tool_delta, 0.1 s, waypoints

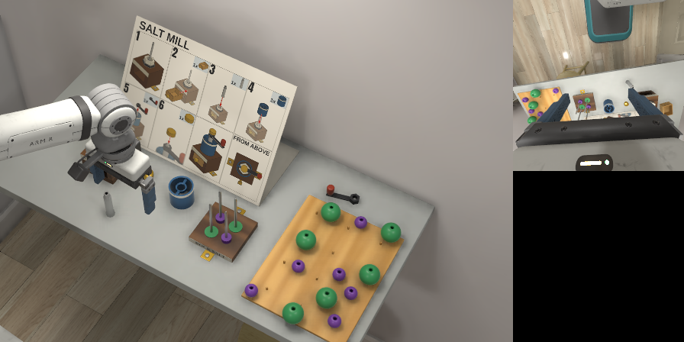R -220 1277 931, 0 100 0, -83 0 56, 110. Base. Camera 1563, 2 79 61, 100 -2 0

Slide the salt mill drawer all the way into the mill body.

R500500511
